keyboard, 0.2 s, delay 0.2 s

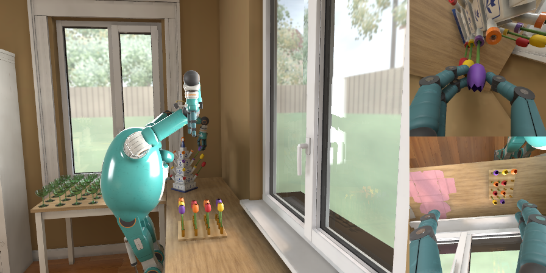R -55 99 1189, 0 100 0, -11 0 99, 126, tips 0 -75 146, 12 74 147, -12 74 147. L -40 318 2172, -16 96 22, -49 -27 83, 24, tips 0 21 145, 12 -22 146, -12 -19 146. Base. Camera 656, 0 10 99, 100 2 0

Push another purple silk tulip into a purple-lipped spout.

L> z12 thumb 0 6 0 index 0 -5 0 middle 0 -7 0
